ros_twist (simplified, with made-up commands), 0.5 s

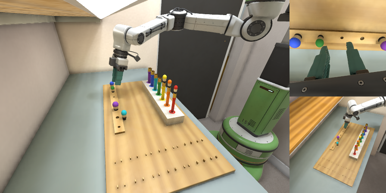R 996 -99 1020, 24 7 -97, -26 97 1, 35. Camera 1030 531 1293, -24 -83 -51, -96 28 1

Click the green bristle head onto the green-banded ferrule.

twist: {linear: {x: 0.040, y: -0.070, z: -0.038}, angular: {x: 0.00, y: 0.00, z: 0.00}}
gripper: {position: 0.035}
